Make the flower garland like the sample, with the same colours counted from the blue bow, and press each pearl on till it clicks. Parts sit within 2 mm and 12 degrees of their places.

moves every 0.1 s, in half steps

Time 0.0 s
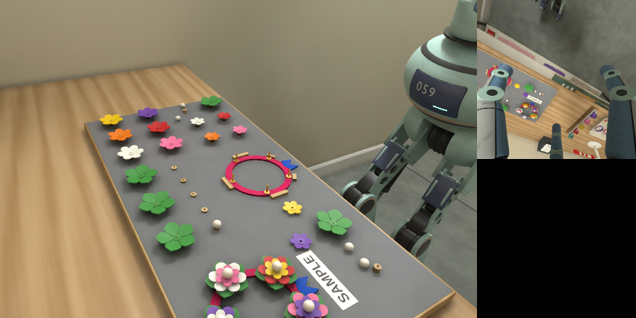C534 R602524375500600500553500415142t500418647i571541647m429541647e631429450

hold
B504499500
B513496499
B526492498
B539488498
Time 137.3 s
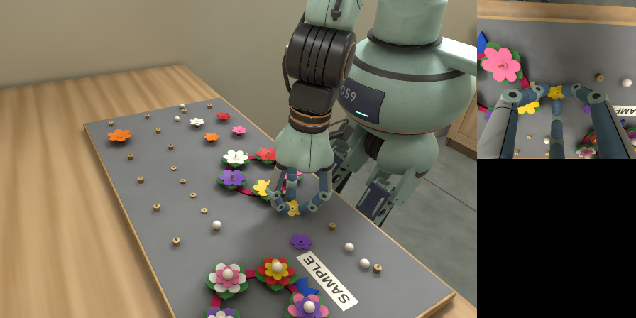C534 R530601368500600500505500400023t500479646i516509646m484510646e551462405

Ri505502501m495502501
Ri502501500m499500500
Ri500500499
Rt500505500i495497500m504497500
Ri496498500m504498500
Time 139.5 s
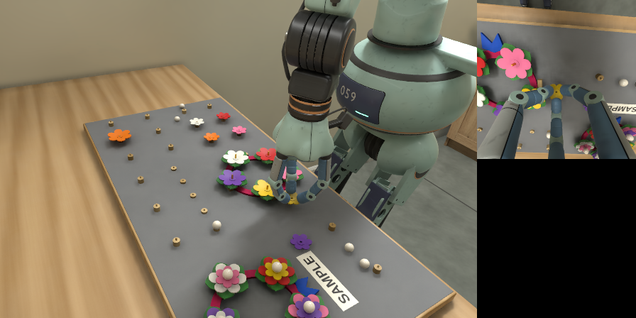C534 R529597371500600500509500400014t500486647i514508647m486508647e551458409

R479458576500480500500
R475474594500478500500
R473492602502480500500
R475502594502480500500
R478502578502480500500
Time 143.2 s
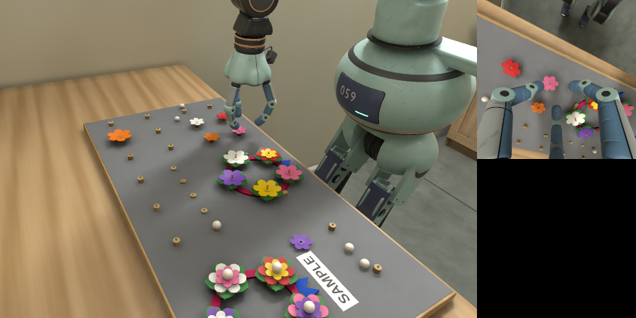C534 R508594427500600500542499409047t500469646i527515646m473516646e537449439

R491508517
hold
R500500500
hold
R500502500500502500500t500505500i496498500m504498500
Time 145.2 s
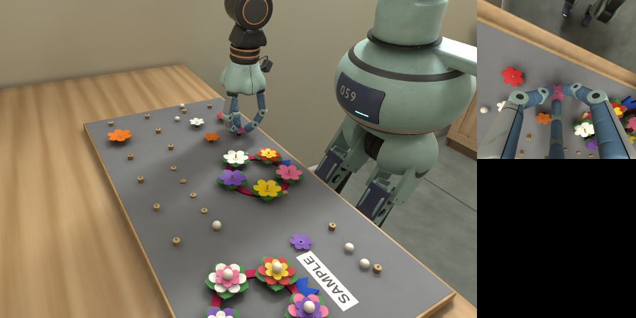C534 R507599429500600500540500408016t500487646i515508646m485509646e532453439

R500494500
R500486496
R499474482500496500500
R497466464500494500500
R493468434500492500500
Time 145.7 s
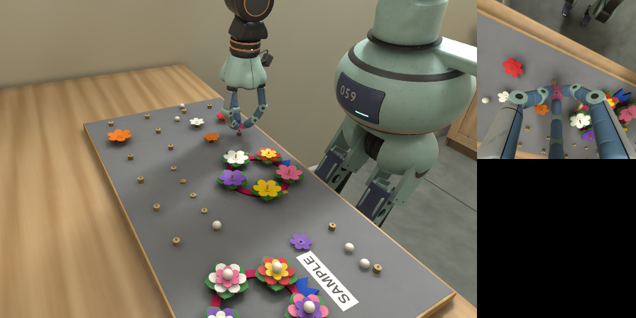C534 R507594425500600500542500409015t500487646i514508646m485508646e536450438

R489472407500492500500
R491486398500490500500
R491498406500490500500
R495504432498492500500
R497504458498494500500
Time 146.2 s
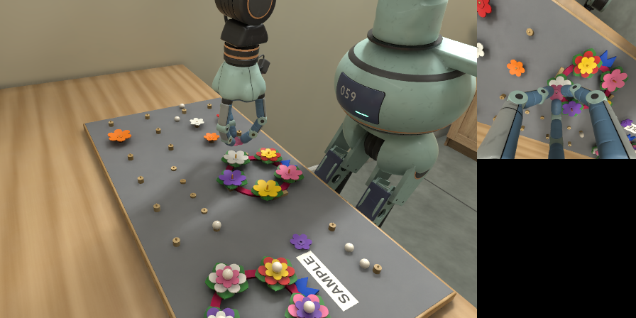C534 R504591402500600501550500413015t500487646i514508646m485508646e540453428

R499502480
hold
hold
hold
R502508506500496500500
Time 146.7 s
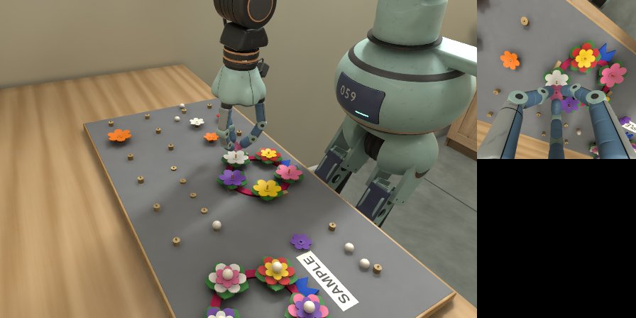C534 R504592399500600500551500414015t500487646i514508646m485508646e540453426

R507516510500494500500
R507518508
R502516504
R500514502
R500514500
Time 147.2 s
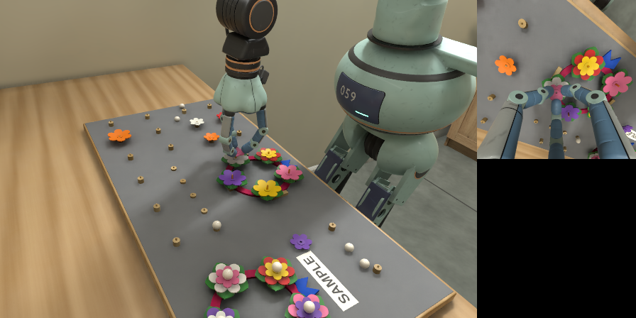C534 R505596401500600500553500415015t500487646i514508646m485508646e538456426

R500512500
R500508500
hold
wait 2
R500502500t500500499i498499499m501500499
Rt500493500i504502500m496503500
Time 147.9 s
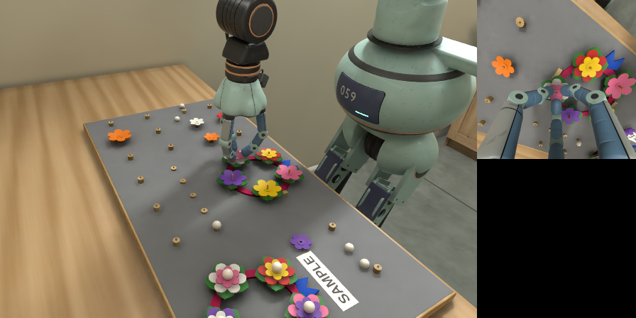C534 R505598401500600500553500415015t500487646i514508646m485508646e537457425

Rt500485501i511506501m490506501
R500498500t500484501i513507501m488507501
R500492500m491505501
R498484500500498500500
R493472511500496500500
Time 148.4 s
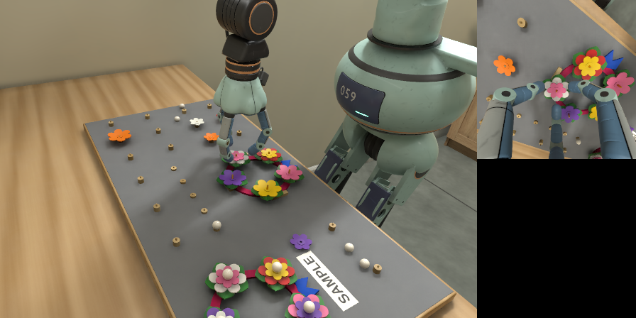C534 R505596401500600500554500416045t500470647i526515647m474515646e538456426

R486468523500494500500
R475478540500490500500
R464494557502488500500
R453500570502488500500
R449500578500488500500
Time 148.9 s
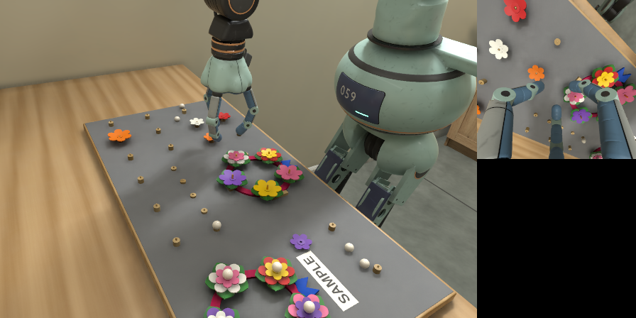C534 R497591413500600500561500421046t500469647i527516647m473515647e536453434

R448500580500488500500
R449504578500488500500
R455508569500488500500
R462512559502488500500
R473514542502488502500
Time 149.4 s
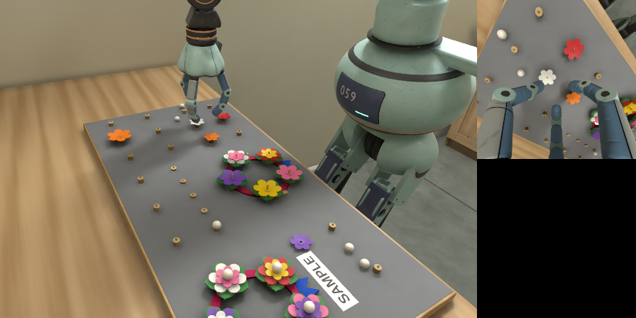C534 R484593432501600500570499428046t500469647i527516647m473515647e528456444

R484514525500492502500
R493508511500496500500
hold
R500500500
hold
R500502500t500505500i495497500m504498500
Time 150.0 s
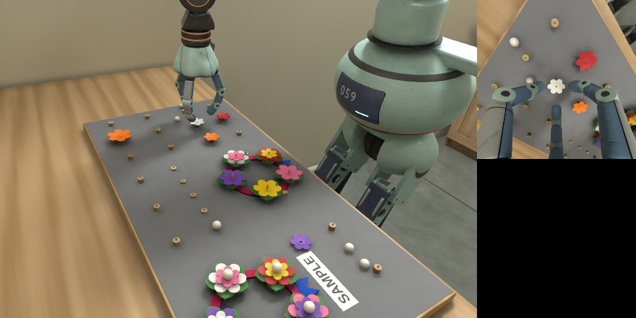C534 R482595436500600500573499431046t500469647i527516647m473515647e526457446

R500510500
R500520502t500505500i495497500m504498500
R500520502t500505500i495497500m504497500
R500516500t500505500i495497500m504497500
R500510500500498502500t500505500i495497500m504497500
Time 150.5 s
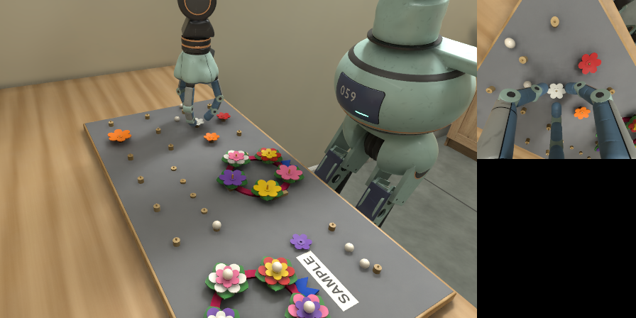C534 R482599436501600500573499431031t500477647i520511647m479512647e524460446

R500506500t500505500i495497500m504498500
R502502500500500500500t500505500i495497500m504498500
Rt500505500i495497500m505498500
R500500500t500505500i499499500m505498500
Rt500506500i500500499m505497500
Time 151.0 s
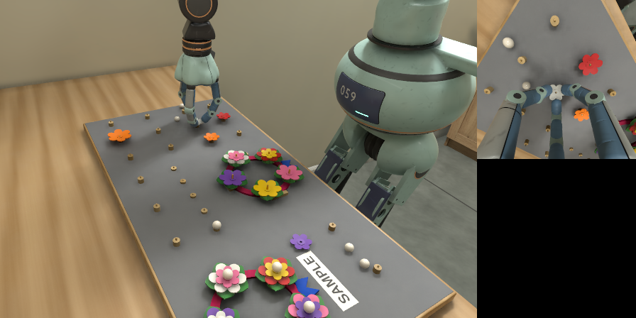C534 R482599436500600500573500432018t500484647i515509648m485509647e524460446

Rt500505500m505497500
Rt500500499m505497500
Rt500499499m505496499
Rt500504498i496498498m504496497
Rt500506499i495497498m505496497
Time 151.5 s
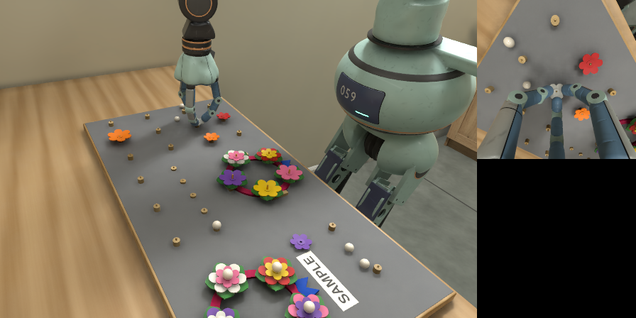C534 R482599436500600500573500432015t500486647i515509647m488508648e524460446

R500496500
R502488498t500506498
R505476488500504500500m505496497
R510466473500506500500
R518466451500508500500
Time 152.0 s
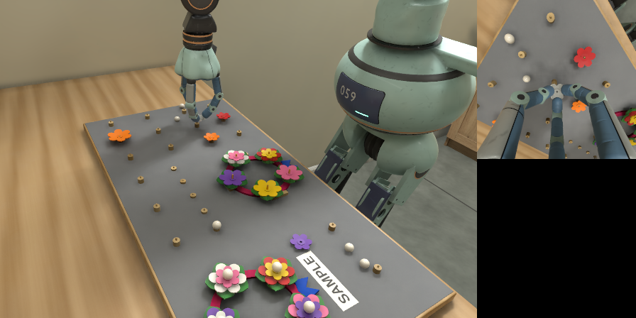C534 R483595433500600500571500430014t500487647i515509647m488509647e527457445

R527472430500512500500
R532484413500512500500
R535494405500512500500
R537500401500512498500
R537502399500512498500
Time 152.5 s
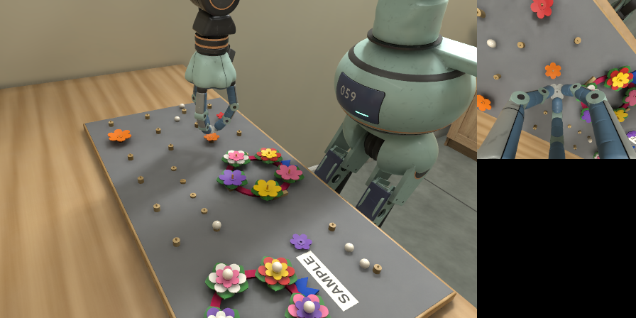C534 R492591410500600501563501422014t500487647i515509647m488509647e534455433

R537502401498510500500
R537500403498510500500
R534500413498512498500
R527502428498512500500
R518504451498510500500
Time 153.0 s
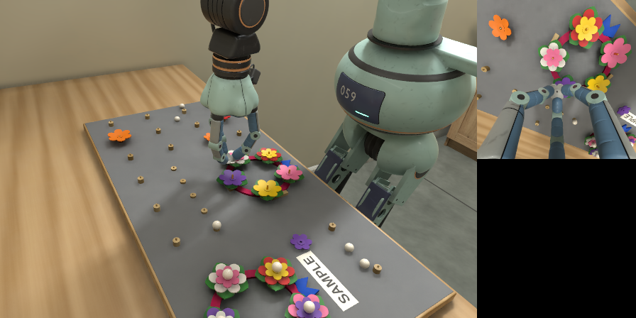C534 R501591386500600500554500416014t500487647i515509647m488509647e540458421

R512504471500508500500
R505502486
hold
hold
hold
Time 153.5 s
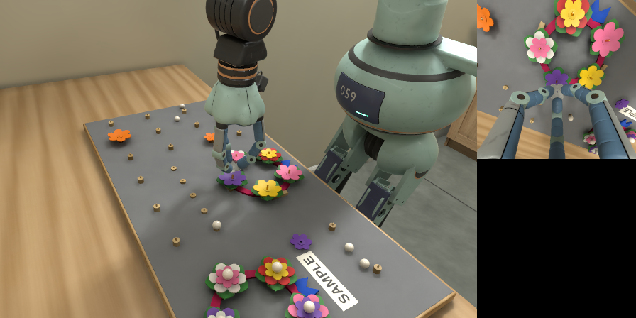C534 R503591382500600500551500414014t500487647i515509647m488509647e541459418

R502508506498502500500
R505514510500504500500
R503516508500504500500
R500516502
R500516500
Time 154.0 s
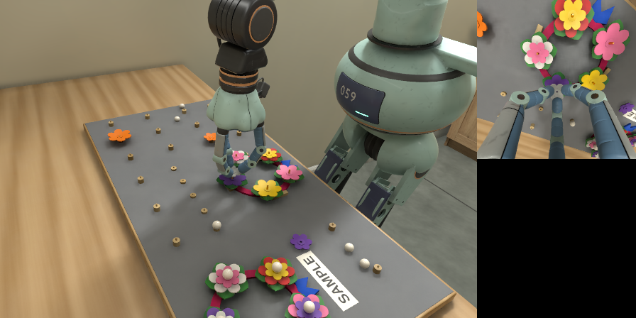C534 R503595383500600500549500413014t500487647i515509647m488509647e540460418

R500514500
R500512500
R500510500
hold
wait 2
R500502500t500503498i497498498m503497497
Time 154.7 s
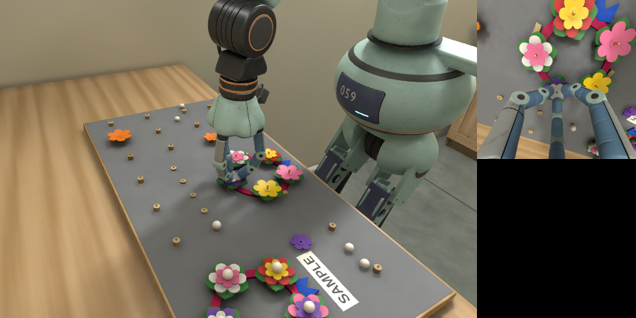C534 R503598383500600500549500413014t500487647i515509647m488509647e539462417

Rt500494499i503502499m496501499
Rt500485500i509505500m488505500
R500498500t500483500i512507500m486507500
R500492500t500487500
R500484502
